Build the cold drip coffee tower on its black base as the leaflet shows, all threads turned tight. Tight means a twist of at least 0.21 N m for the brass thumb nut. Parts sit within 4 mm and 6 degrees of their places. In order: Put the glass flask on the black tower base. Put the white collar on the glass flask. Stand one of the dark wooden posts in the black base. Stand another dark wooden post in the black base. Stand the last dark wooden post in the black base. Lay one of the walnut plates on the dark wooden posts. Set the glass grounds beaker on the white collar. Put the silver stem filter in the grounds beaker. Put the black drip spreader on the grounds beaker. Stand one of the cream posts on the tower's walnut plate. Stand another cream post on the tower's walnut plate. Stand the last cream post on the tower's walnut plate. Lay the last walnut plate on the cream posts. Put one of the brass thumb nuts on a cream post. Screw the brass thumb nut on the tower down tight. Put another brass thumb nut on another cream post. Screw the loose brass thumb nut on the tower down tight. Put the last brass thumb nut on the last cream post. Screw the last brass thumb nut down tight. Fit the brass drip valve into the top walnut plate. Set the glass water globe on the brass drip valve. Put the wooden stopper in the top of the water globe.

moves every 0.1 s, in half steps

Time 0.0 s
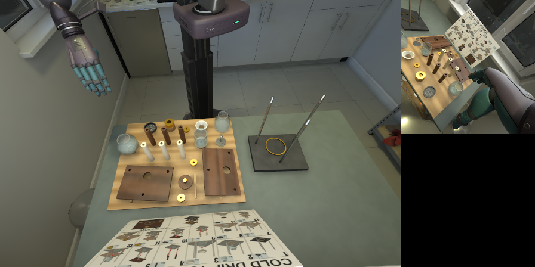C554 R416591378500600500543500410096t515488623i521606624m504606625r487607622l472604602e456489448

R503498501
B499498495
B497492483
B495484467
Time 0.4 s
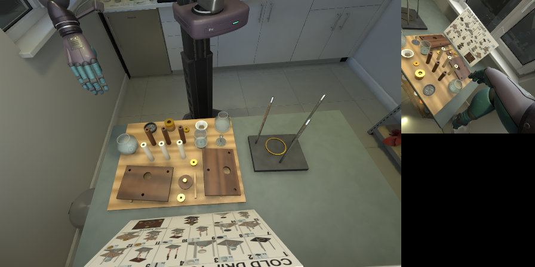C554 R411591380500600500540500409096t515488623i521606624m504606625r487607622l472604602e454489449

B492476451
R494502502 B489470438
B487467430
B487465427
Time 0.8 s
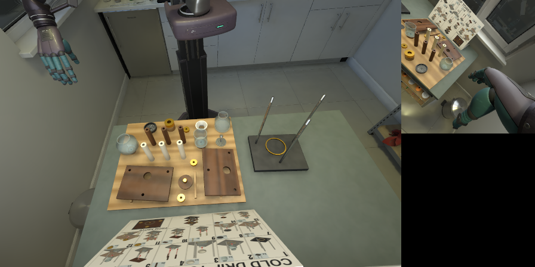C554 R379591397500600500523500403096t515488623i521606624m504606625r487607622l472604602e436489456

B487466428
B488469434
B490474444
B493480457
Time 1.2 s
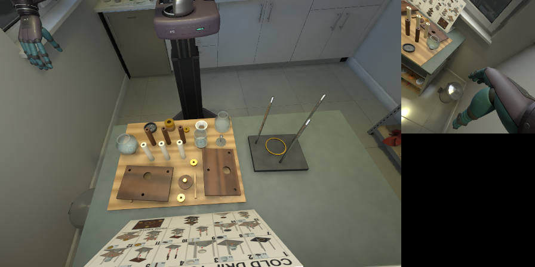C554 R352591420500600500506500400096t515488623i521606624m504606625r487607622l472604602e417489468

B496488473
hold
hold
hold
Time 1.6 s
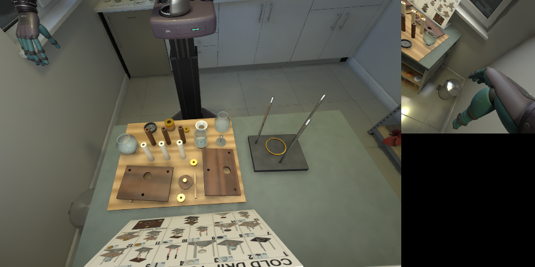C554 R348591424500600500502500400096t515488623i521606624m504606625r487607622l472604602e413488472

hold
hold
hold
hold
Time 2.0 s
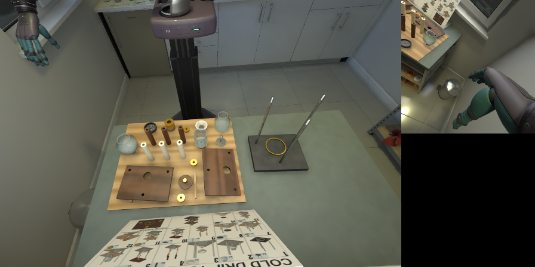C554 R348591424500600500503500400096t515488623i521606624m504606625r487607622l472604602e413489472

hold
R503500500
R501508501e500510500
R501524501e500526500
R501540501e500544500
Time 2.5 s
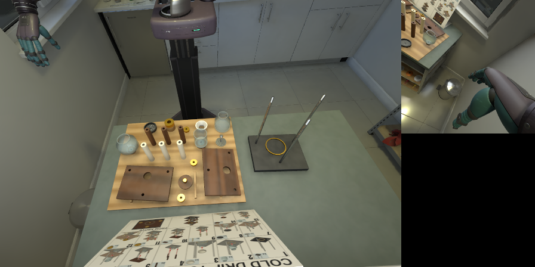C554 R348592424500600500502500400096t515488623i521606624m504606625r487607622l472604602e412490472

R503556500e497556500
R503566500e494562500
R503568500e494562500
R503564500e497560500
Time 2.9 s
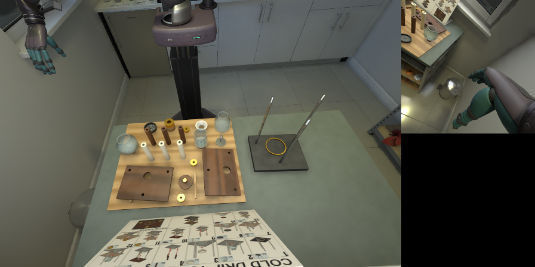C554 R348602424500600500502500400096t515488623i521606624m504606625r487607622l472604602e412499472

R503558500e500558500
R503556500e500558500
R501552501e500556500
R501552501e500556500
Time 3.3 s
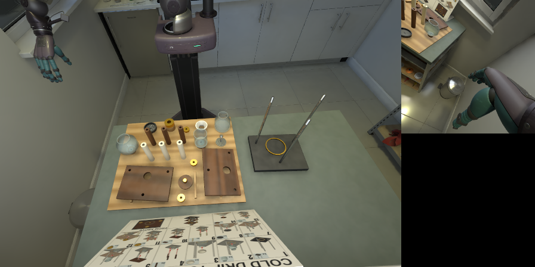C554 R348611424500600500502500400096t515488623i521606624m504606625r487607622l472604602e412508472

R501554501e500556500
R503554500e500556500
R503546500e503552500
R503530500e506540500
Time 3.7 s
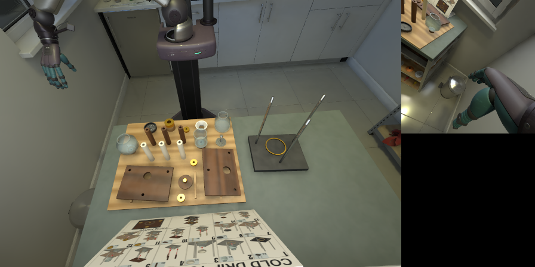C554 R348620424500600500502500400096t515488623i521606624m504606625r487607622l472604602e412517472

hold
R501504501
hold
hold
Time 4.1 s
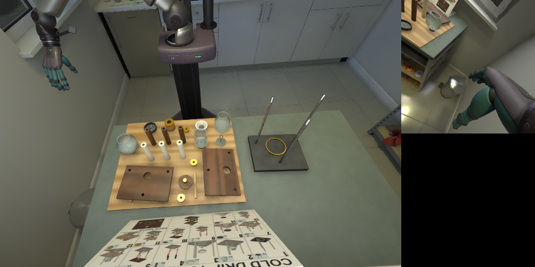C554 R348622424500600500503500400096t515488623i521606624m504606625r487607622l472604602e413520472

hold
Rr500499500
Ri501500500m501500500r500480501l501492504
Ri502500500m502500500r501448487l503463506
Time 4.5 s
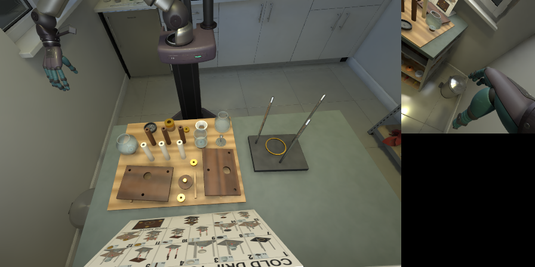C554 R348622424500600500502500400096t515488623i522605624m505606625r488592623l473598605e412520472

Ri502500500r502438457l507439486
Rr502460448l506448460
Rr502488463l504476456
Rr501499488l500497472
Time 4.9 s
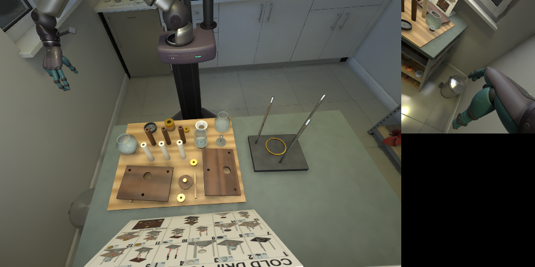C554 R348622424500600500502500400096t515488623i523606624m506606625r490540571l479538571e412520472

Rr500500498l500500492
R507500499t500505501i500493501m500494500r500500497l500500496
R527500493500494500500t500512501i500485501m500488500
R554500486500488500500t500513501i501486501m500488500
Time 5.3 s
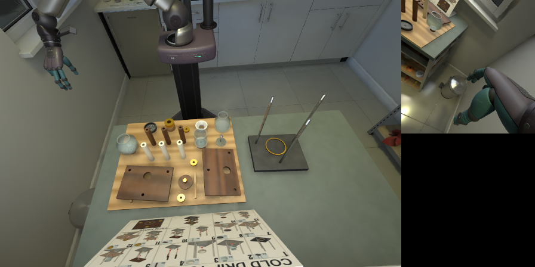C554 R349622424500600500504500400084t515497624i523594626m506597625r490540567l478539560e413520472

R589500476500478500500t500513500i501489500m500488500
R617500468500472500500t500512500i500496500m500488500
R637500462500468500500t500506500i500497500m501495500
R644500461500466500500t500504500i500496500m501495500
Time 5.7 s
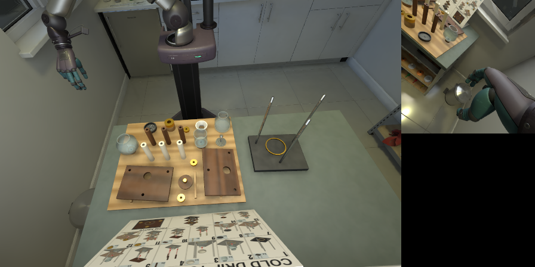C554 R367623419500600500518500402063t515509624i524587626m506586625r490540566l478539560e419515472

R647502461500466500500t500510500i500494500m500496500r500501499l501501499
R647502461500466500500t500502500i500498500m500498500r500501500l501500500
R647502461500466500500t500511499i499495500m500494499r500500499l500500499
R647502461500466500500t500496500i500501500m500501500r499500500l500500501
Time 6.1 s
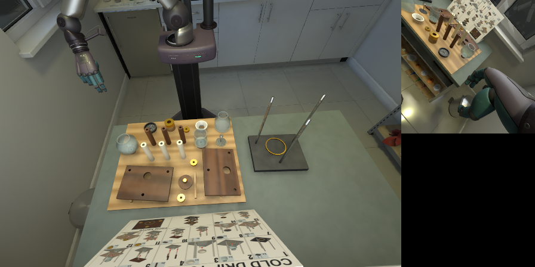C554 R390623412500600500536500407049t515517624i523581626m506580625r490540566l479539559e427509471

R649502460500464500500
R647502461500464497500m500503500
R647502461499464499500
R646502462500466500500r501500500
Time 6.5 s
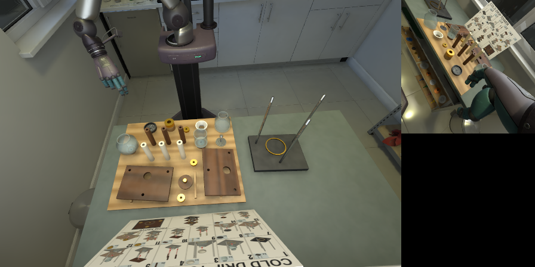C554 R410623407500600500552500414058t515511624i524583626m506583625r489540566l479539560e434506469

R647502461500466500500
R647500461500466500500
R647500461500466497500
R646502462499466499500
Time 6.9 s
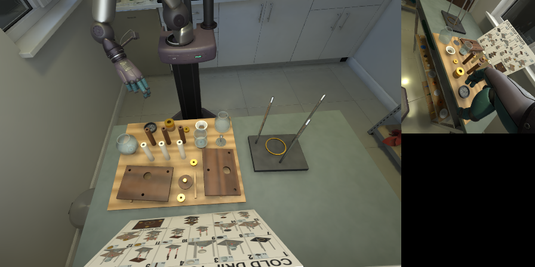C554 R436624399500600500568500427058t515510624i524583626m506583625r490540566l479539560e440503466

R646502462499466499500
R644502461500466500500
R646502460500466500500
R647502461500466500500
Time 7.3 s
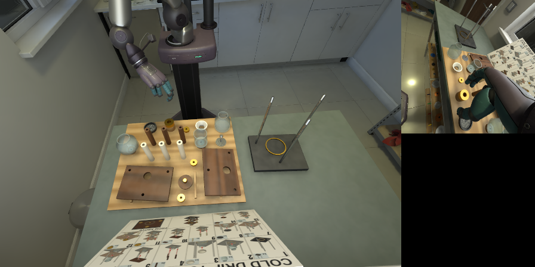C554 R459624393499600500581501441058t515510624i524583626m506584625r490540566l479539560e443503461

R647502461499466499500
R646500462499466499500
R644500461499466499500
R644500461499466499500
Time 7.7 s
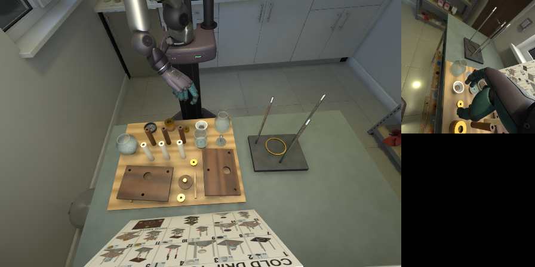C554 R482625386500600500590500457058t515510624i524583626m506584625r490540566l479539560e444505452

R646502462500466500500
R646500462500466500500
R639500464499466499500
R627500467499470499500
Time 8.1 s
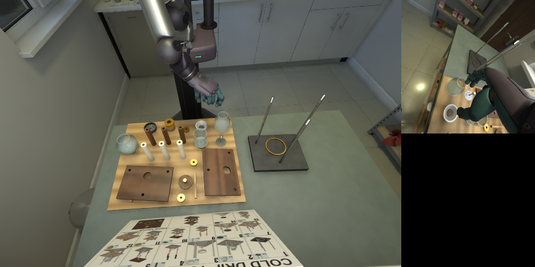C554 R505625380499600500597501475058t515510624i524583626m506584625r490540566l479539560e449509439

R603504474499476499500
R578508482499482499500
R547518490
R524524496500494500500
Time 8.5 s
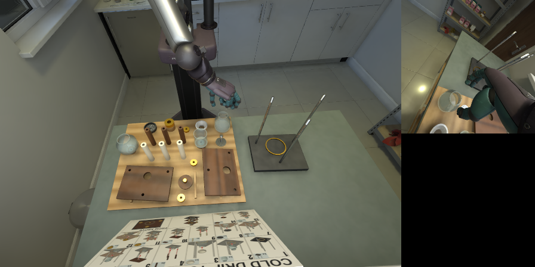C554 R517626377500600500599500484058t515510624i524583626m506584625r490540566l479539560e454513429

R507520499
hold
hold
hold
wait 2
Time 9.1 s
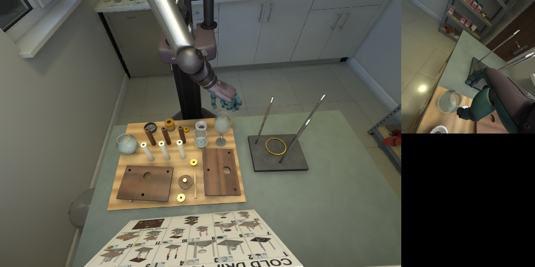C554 R518629377499600500599501486058t515510624i524583626m506584625r490540566l479539560e454514427

hold
R499498504
hold
hold
R497498503
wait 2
R499518501
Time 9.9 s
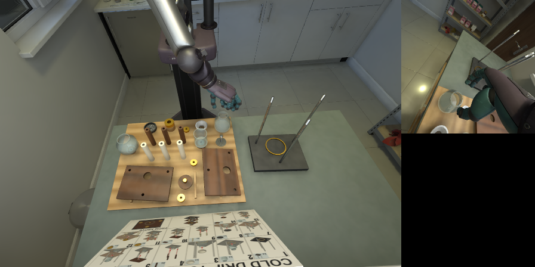C554 R518629377499600500599501485058t515510624i524583626m506584625r490540566l479539560e454514427

R499538501500500497500
R499558501e487536459
R497564500
R496558501
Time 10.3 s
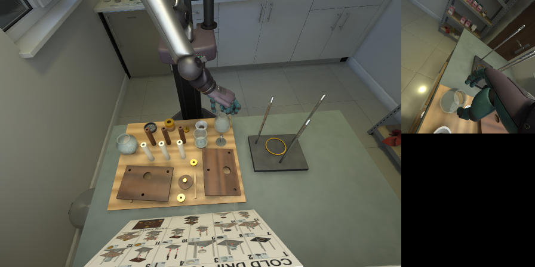C554 R518636377501600500599499485058t515510624i524583626m506584625r490540566l479539560e452519422

R497546503
R497528503
hold
hold
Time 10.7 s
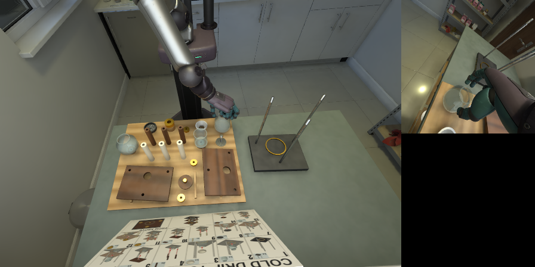C554 R518642377501600501599499485058t515510624i524583626m506584625r490540566l479539560e450523418

hold
hold
Rt500505500i500495500m500495500
hold
Rt500505500i500495500m500495500
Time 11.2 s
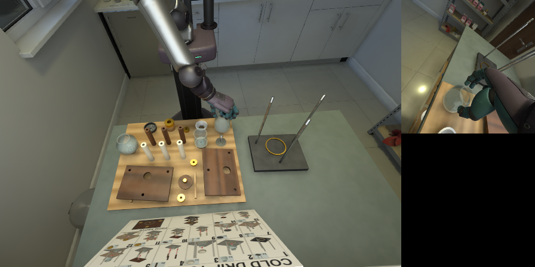C554 R518642377501600500599499485050t515514624i524579626m506579625r490540566l479539560e450523418

Rt500504500i500495500m500495500
Rt500504500i500494500m500495500
Rt500504500i500494500m500495500
Rt500504500i500494500m500495500
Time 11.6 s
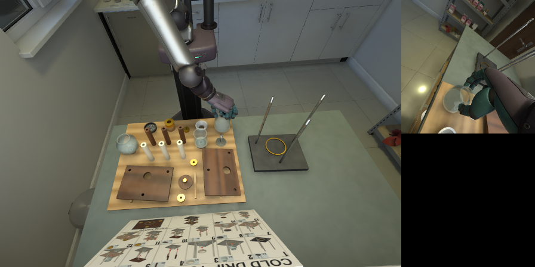C554 R518642377501600500599499485039t515519625i524573626m506573625r490540566l479539560e450523418

Rt500504500i500494500m500496500
Rt500499500i500499500m500495500
Rt500505499i499497499m500499500l500500499
Rt501515497i499493498m500496498r500500497l500500498
Rt501521495i499490497m500494497l501500497
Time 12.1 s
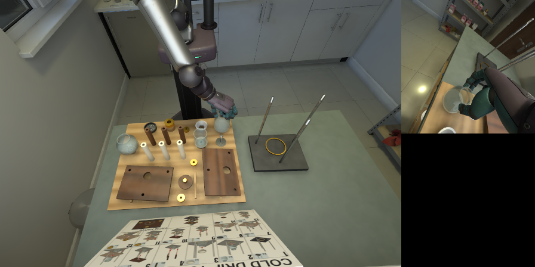C554 R518642377501600500599499485036t515519624i524570626m506571625r490540565l479539559e450523418

R499490501m500493498r500500497
R499474501t502520496i499489498m500491498r500500497l501500497
R497452500
R499434501m499491497r499500497l500500498
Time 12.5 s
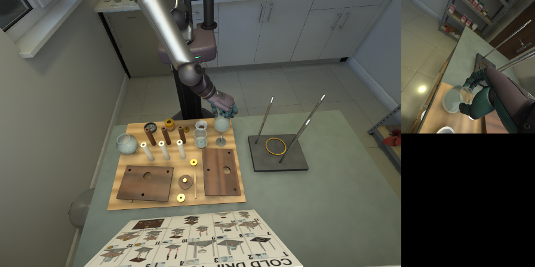C554 R518639377501600500599499485034t515521624i524570626m507571625r491540561l479539555e451521420

R499432501t503521495i498488497m499490497r499500497l500500498
R499442501t503522495l500500498
R499460501r500501497l500501498
Rl500501498
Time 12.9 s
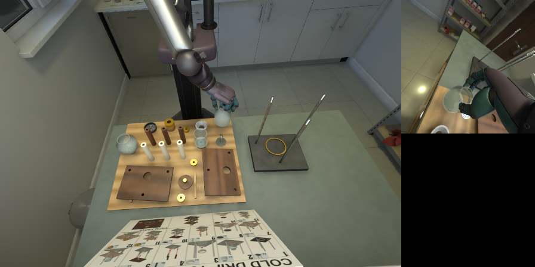C554 R517630377501600500599499485034t515521624i524570626m506570625r490540558l479540553e453515426

hold
hold
Rr500502499l500501499
hold
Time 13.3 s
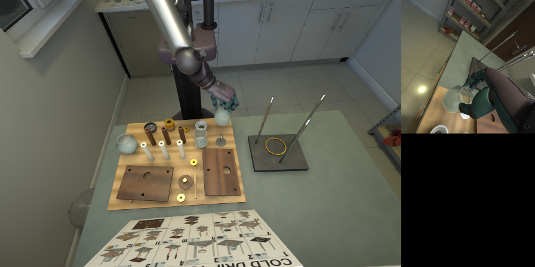C554 R517629376501600500599499485034t515521624i524570626m506570625r490542556l478541551e453515427

R500494503
R499472501
R499444501
R499406501
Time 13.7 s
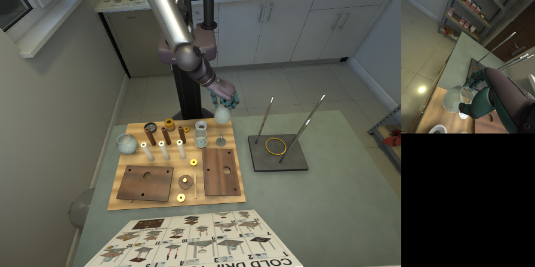C554 R517624376501600500599499485034t515521624i524570626m506570625r490543556l478541551e454513429

R500378503500502500500
R504360499500506500500
R510352496500510500500
R518352490500518500500
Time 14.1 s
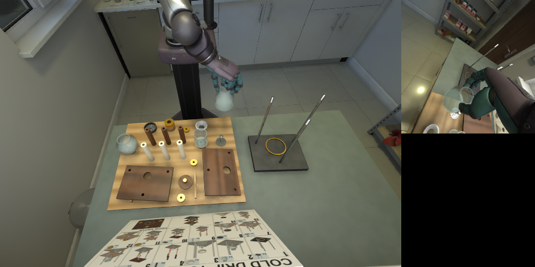C554 R518606376501600500599499483034t515521624i524570626m506570625r490543556l478541551e458505443

R528354486500528500500
R537366480500538500500
R544382476500546500500
R550402473499548499500
